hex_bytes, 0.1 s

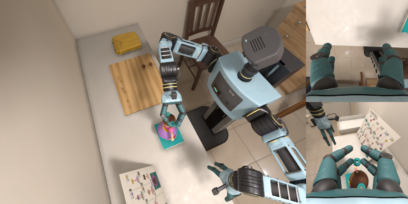R 75 591 206, 9 47 -88, -99 0 -11, 16, tips 19 -16 131, 19 16 131, -19 16 131, -19 -17 131. L 284 735 -9, 0 100 0, -39 0 92, 112, tips 19 66 131, 19 -66 131, -19 -66 131, -19 66 131. Base. Camera 945, -2 89 46, 100 2 0

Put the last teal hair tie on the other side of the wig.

7CE8037D9800800800D97800800800800800800800800800800800800800800800800800800000800800800800800800800800800800800800800800800
